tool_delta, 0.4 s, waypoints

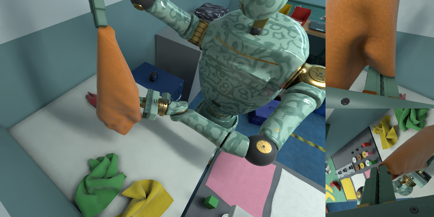R -125 138 331, 14 79 -59, -59 55 59, 2. L -121 413 357, -97 -24 7, 7 0 100, 2. Base. Camera 1405, 3 79 61, 100 -4 0

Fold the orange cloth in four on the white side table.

R500500500500500500501 L500500500500500500501 B500500500
